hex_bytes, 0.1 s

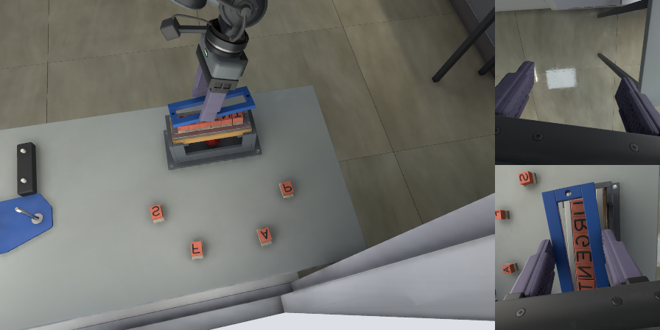R -54 553 360, -30 91 -30, -29 21 93, 55. L 507 406 323, -7 99 -16, -100 -6 4, 94. Base. Camera 1536, 5 92 39, 100 -5 0

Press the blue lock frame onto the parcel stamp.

7F780F8517E582287B862800800800800800800000800800800
